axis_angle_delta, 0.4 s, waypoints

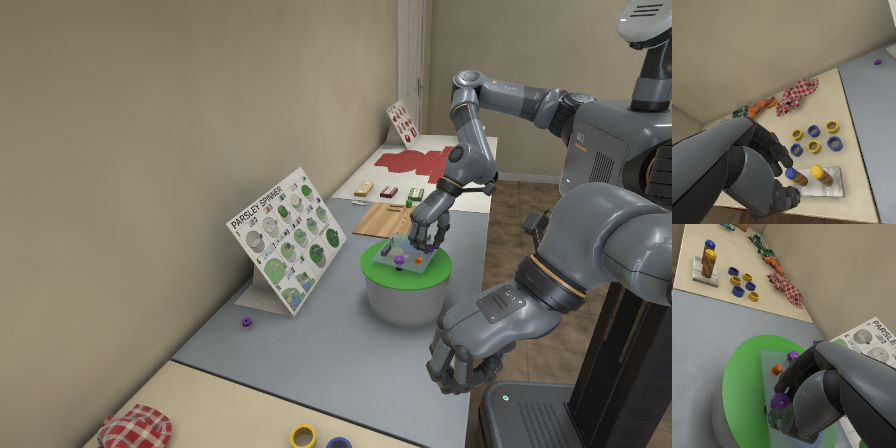R 469 41 173, -1 0 -100, 86 51 0, 16, tips 18 30 123, 25 63 124, 6 63 124, -13 42 57. L 474 519 289, 0 -1 -100, -97 -25 1, 23, tips 16 -27 124, 25 -67 125, 6 -67 125, -13 -40 66. Base. Camera 565 834 662, 15 -87 -47, -99 -13 -7

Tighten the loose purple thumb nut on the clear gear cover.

right position: 0.3 -0.1 0.1; rotation: 0.00 0.00 -1.00 45.5; gripper: 0.2; thumb: 0.0 1.9 -0.6; index: -0.1 -0.8 -0.3; middle: 0.0 -1.0 -0.4; ring: 0.0 0.1 0.0
left position: 0.1 0.0 0.0; thumb: 0.0 0.0 0.0; index: 0.0 0.0 0.0; middle: 0.0 0.0 0.0; ring: 0.0 0.0 -0.1
base: 0.0 0.0 0.0
